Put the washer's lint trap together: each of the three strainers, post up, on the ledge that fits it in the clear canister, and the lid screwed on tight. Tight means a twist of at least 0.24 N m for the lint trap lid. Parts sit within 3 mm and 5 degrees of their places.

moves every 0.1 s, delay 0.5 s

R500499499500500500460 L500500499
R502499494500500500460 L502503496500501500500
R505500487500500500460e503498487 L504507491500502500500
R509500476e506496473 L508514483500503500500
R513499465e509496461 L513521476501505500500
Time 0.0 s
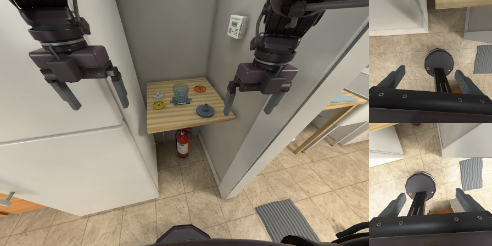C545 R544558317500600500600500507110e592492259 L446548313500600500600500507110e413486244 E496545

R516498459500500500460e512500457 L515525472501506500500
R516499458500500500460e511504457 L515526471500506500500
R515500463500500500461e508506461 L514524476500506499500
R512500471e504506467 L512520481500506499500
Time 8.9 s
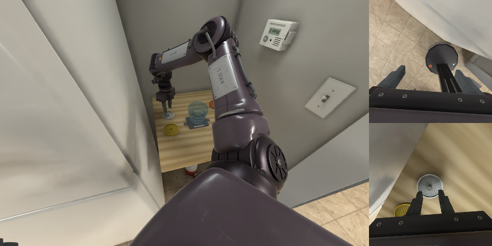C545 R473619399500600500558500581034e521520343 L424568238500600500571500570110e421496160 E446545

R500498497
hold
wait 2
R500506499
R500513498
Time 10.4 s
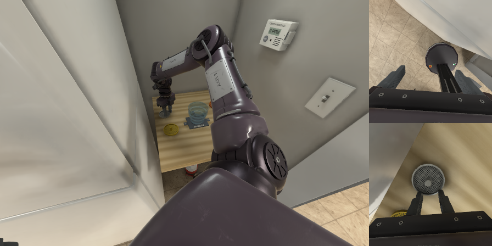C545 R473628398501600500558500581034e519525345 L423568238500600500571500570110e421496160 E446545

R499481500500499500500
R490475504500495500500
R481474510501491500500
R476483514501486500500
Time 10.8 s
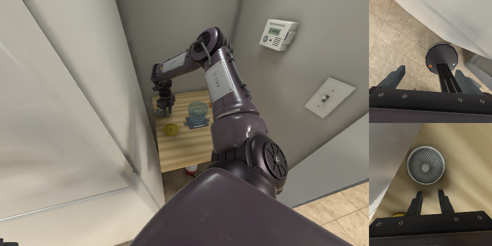C545 R473630398501600500558500581034e519525346 L423568238500600500571500570110e421496160 E446545

R475494515500482500500
R480499511500483500500e473519500
R487499507500488501500e484522503
R496499502500494501500e492516503
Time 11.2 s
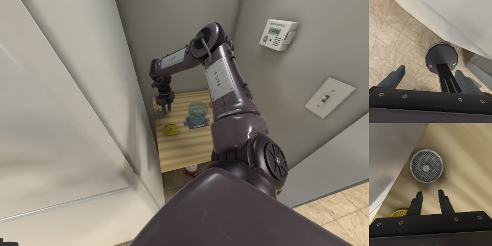C545 R471623400500600500555500583034e518523344 L423568238500600500571500570110e421496160 E446545

hold
hold
hold
R501506498
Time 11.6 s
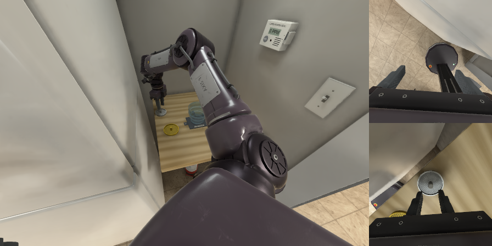C545 R461619406501600500534500594034e506526343 L423568238500600500571500570110e422496160 E446545

R501513497
R502518498
R501520498e495506500
R501516498501500500500e494502499
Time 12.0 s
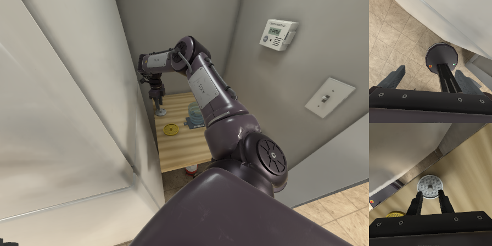C545 R460619407500600500529500596034e504530344 L424568238500600500571500570110e421496160 E446545

R501509497e495502499
R501504498e495502499
Re496504500
hold
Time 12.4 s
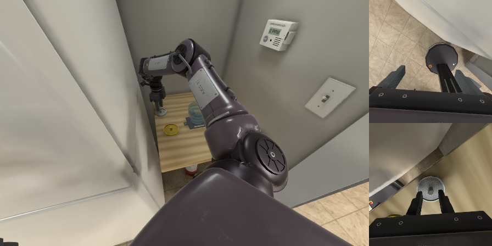C545 R460624406500600500529500596034e505532345 L424568238500600500571500570110e421496160 E446545

hold
R501498498500500500466
hold
hold
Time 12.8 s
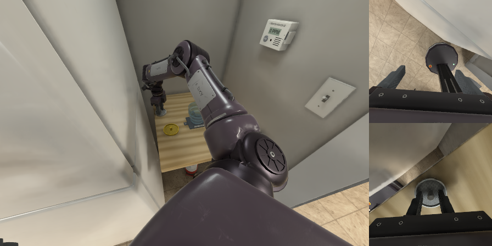C545 R460630406500600500529500596034e504532344 L424568238500600500571500570110e421496160 E446545

hold
hold
hold
R501498499
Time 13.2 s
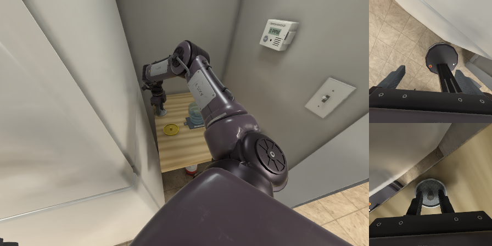C545 R460630406500600500529500596034e504532344 L424568238500600500571500570110e421496160 E446545

R503491498
R506482496
R510470495
R515461493
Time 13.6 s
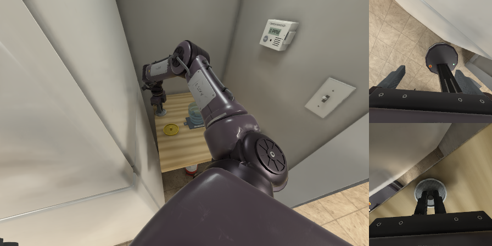C545 R460630406500600500529500596013e504532344 L424568238500600500571500570110e421496160 E446545

R521457490
R527460488
R534466487
R540472485e536483494
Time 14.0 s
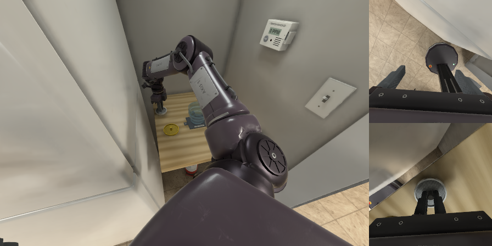C545 R462625406500600500529500596012e506529344 L424568238500600500571500570110e421496160 E446545

R545478483
R547484482
R547489482
R548493482
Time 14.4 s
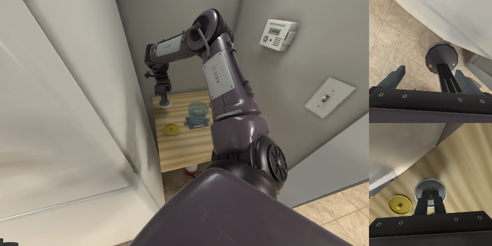C545 R472607402499600501529499596012e516517341 L424568238500600500571500570110e421496160 E446545

R546496482e536495486
R543498483499500499500
R537499485
R529500488
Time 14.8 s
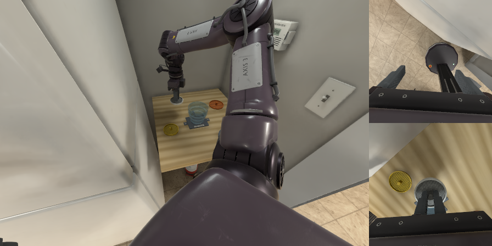C545 R491599395499600501529500596012e536510337 L423568238500600500571500570110e421496160 E446545

R521500491
R513499494
R507499496
hold
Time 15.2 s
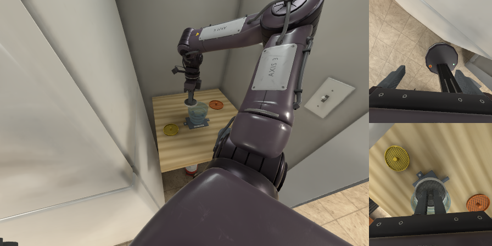C545 R510598389499600500529500596012e554508331 L423568238500600500571500570110e421496161 E446545

hold
hold
R501507499
R501516498
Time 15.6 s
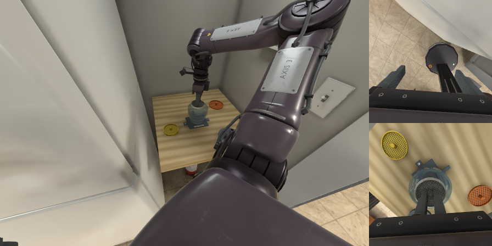C545 R518598386500600500529500596012e562509327 L423568238500600500571500570110e421496161 E446545

R501522498
R500525498
R500526498
R500525498501500500500
R500522498
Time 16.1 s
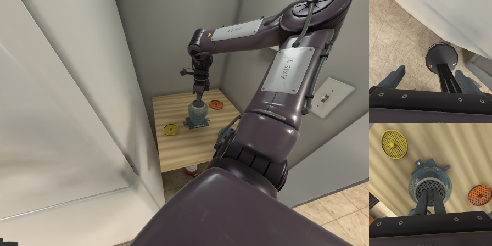C545 R518600386500600500529500596012e563511328 L423568238500600500571500570110e421496161 E446545

R500520499
R501517499e497507506
R501513499
R501509498
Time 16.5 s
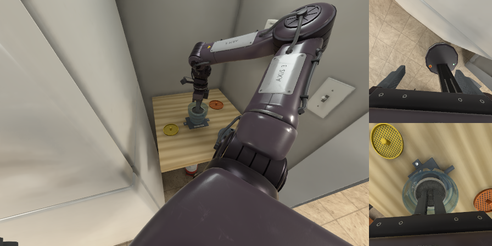C545 R518610385500600499529501596012e563515331 L423568238500600500571500570110e421496161 E446545

R500506498
R500503498
hold
hold
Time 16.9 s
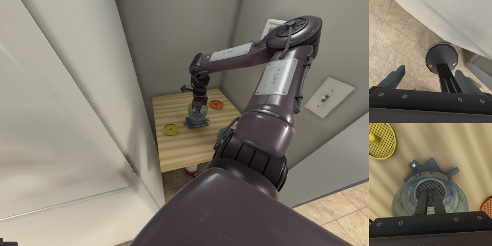C545 R518620385500600500529500596012e563519334 L423568238500600500571500570110e421496160 E446545

R500499499500500500522
hold
hold
hold
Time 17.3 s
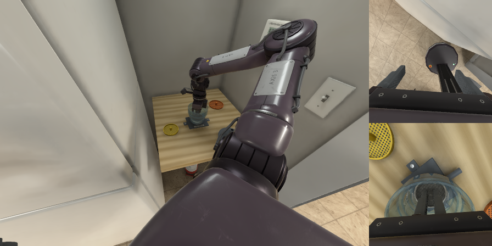C545 R518623385500600500529500596012e563520334 L423568238500600500571500570110e421496161 E446545

R501499498
hold
R500497498
R500491498
R500482499
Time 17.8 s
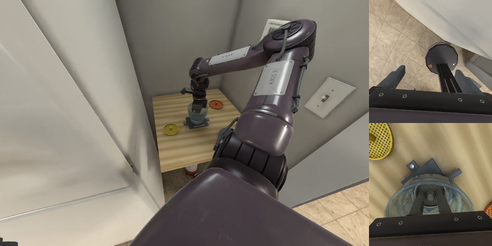C545 R518623386500600500529500596033e563520334 L423568238500600500571500570110e421496161 E446545

R501469499
R500459498
R496454496
R491456494e492479489
R477469488
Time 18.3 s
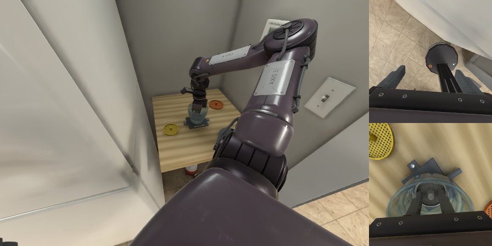C545 R518622385500600500529500596034e563520334 L423568238500600500571500570110e421496160 E446545

R463485482
R456496480
R455502479
R457510479
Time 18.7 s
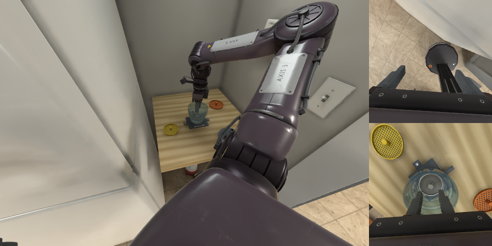C545 R517606385500600500529500596034e563513329 L423568238500600500571500570110e421496160 E446545

R460517480500500501500
R467526484
R475532487
R484531491
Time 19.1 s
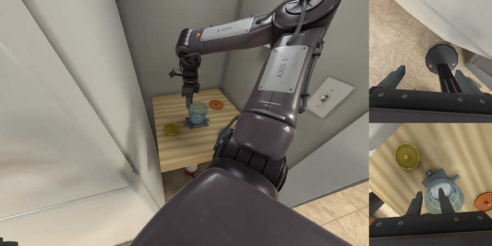C545 R503597379501600500529500596034e557508330 L423568238500600500571500570110e421496161 E446545

R490526494
R495518496
R497512497
hold
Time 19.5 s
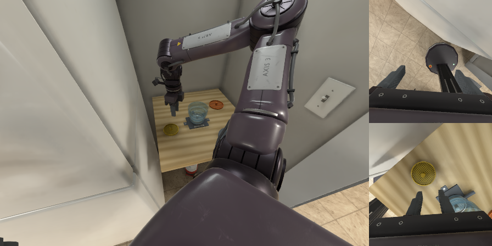C545 R486605371501600500529500596034e548510335 L423568238500600500571500570110e421496161 E446545

hold
hold
R501506498
R501514498
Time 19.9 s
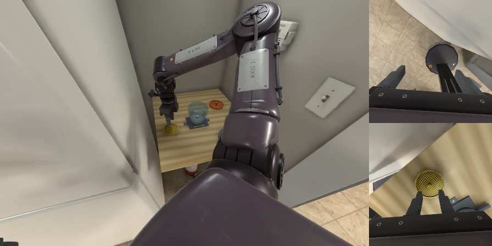C545 R480617368500600500529500596034e542514339 L423568238500600500571500570110e421496160 E446545

R501519499
R500521499
R500517498
R500510499e493502502
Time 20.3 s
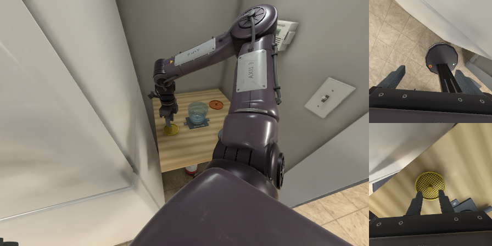C545 R480618368500600500529500596034e542515340 L423568238500600500571500570110e421496161 E446545

R501504499
hold
hold
hold
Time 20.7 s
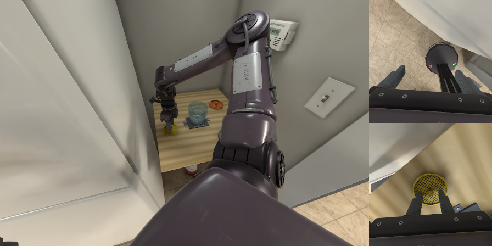C545 R480626368500600500529500596034e540518342 L423568238500600500571500570110e421496161 E446545

R500499499500500500466
hold
hold
hold
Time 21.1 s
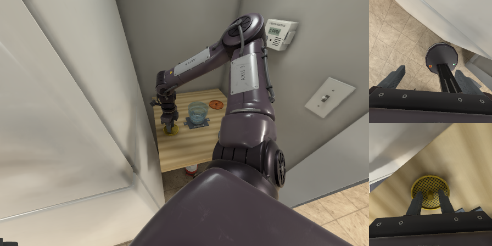C545 R480629368500600500529500596034e538518342 L423568238500600500571500570110e421496161 E446545

hold
hold
hold
hold
R501498498
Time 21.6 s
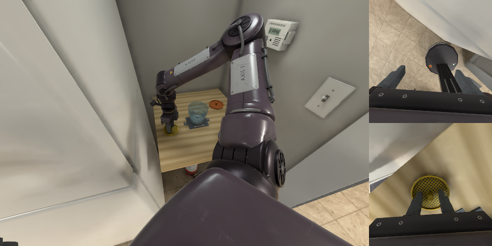C545 R480630368500600500529500596034e538518342 L423568238500600500571500570110e421496161 E446545

R501491499
R502481499
R503469500
R505460500
R509454502
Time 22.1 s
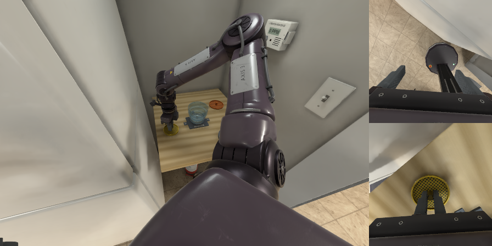C545 R480629368500600500529500596012e538518342 L423568238500600500571500570110e421496161 E446545

R514453504
R522458508
R530466512
R538478516e518493488
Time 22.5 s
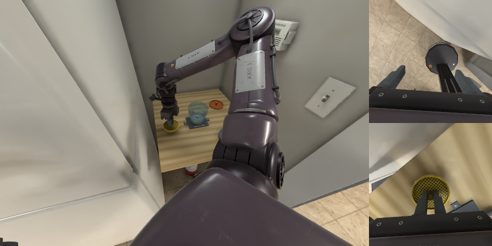C545 R481620369499600500529500596012e542516340 L423568238500600500571500570110e421496160 E446545

R543491518e518497490
R544498518
R541500517
R534500514
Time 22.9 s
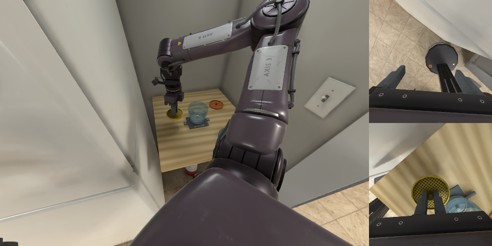C545 R489601372500600500529500596012e549510334 L423568238500600500571500570110e421496161 E446545

R527500510
R519500507
R512499504
R506499501
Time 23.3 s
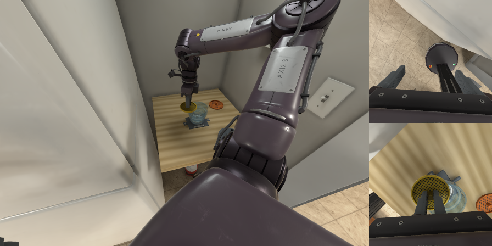C545 R506597380499600500529501596012e558509329 L423568238500600500571500570110e421496161 E446545

hold
hold
hold
R500505498
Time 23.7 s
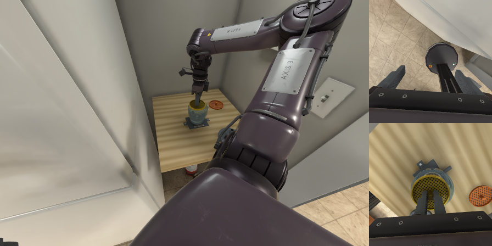C545 R517598385500600500529500596012e562510327 L423568238500600500571500570110e421496161 E446545

R500511498
R501518498
R501523499
R500524499
R500521498
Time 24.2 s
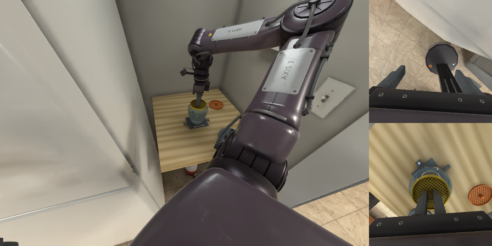C545 R518598385500600500529500596012e563510327 L423568238500600500571500570110e421496161 E446545

R500517498
R500514498
R500510498
R500506498
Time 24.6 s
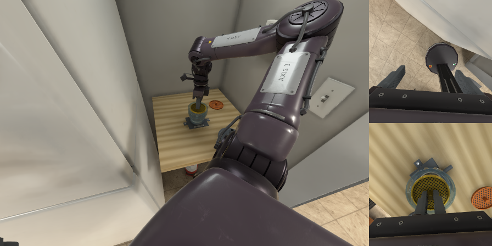C545 R518606385500600500529500596012e564513329 L423568238500600500571500570110e421496161 E446545

R501503499
hold
hold
hold
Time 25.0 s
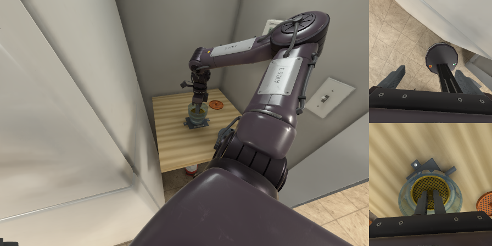C545 R518614385500600500529500596012e564518332 L423568238500600500571500570110e421496160 E446545

hold
R500499498500500500522
hold
hold
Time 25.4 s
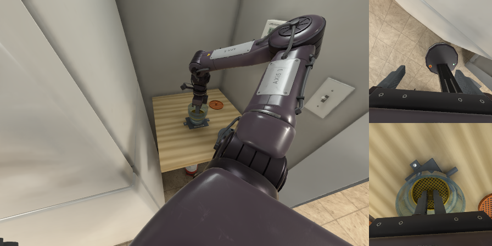C545 R518616385500600500529500596012e564519333 L423568238500600500571500570110e421496161 E446545

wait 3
R501494499
R501486499e497491496
R501473499
R501461498
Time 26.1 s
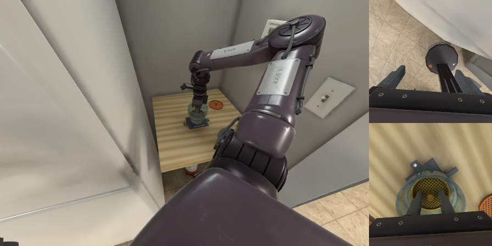C545 R518616385500600500529500596034e564519333 L423568238500600500571500570110e421496161 E446545

R508460507501501500500
R520470521500503500500
R529483532
R534495538500502500500
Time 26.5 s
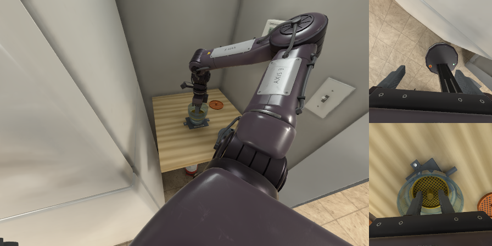C545 R518614385500600500529500596034e564517331 L423568238500600500571500570110e421496160 E446545

R535501539500503499500
R535504538500503499500
R533509536501502500500
R533515535501502500500
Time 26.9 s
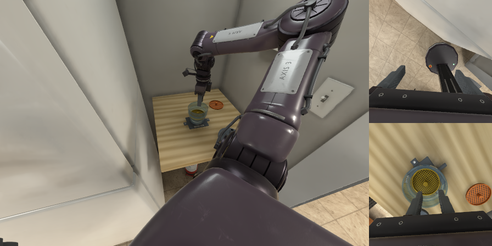C545 R524598392500600500531500595034e561510329 L423568238500600500571500570110e421496161 E446545

R531521533501503500500
R527527529501503500500
R522529523501502500500
R517528516501502500500
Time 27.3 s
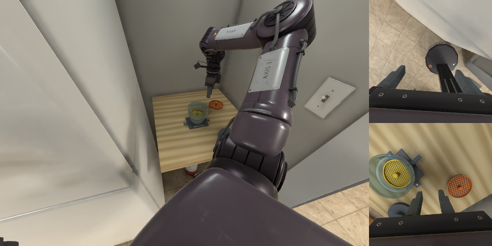C545 R537598407500600499535501594034e554513334 L423568238500600500571500570110e421496160 E446545

R511522510501503500500
R506515506
R503508502501501500500
hold
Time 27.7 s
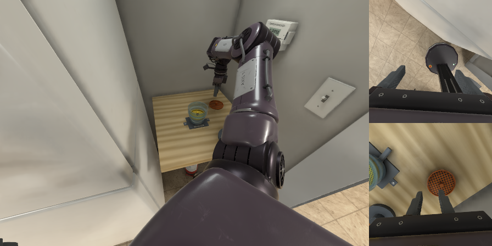C545 R550607422500600499538501592034e545524344 L423568238500600500571500570110e421496160 E446545

R500500498
hold
hold
hold
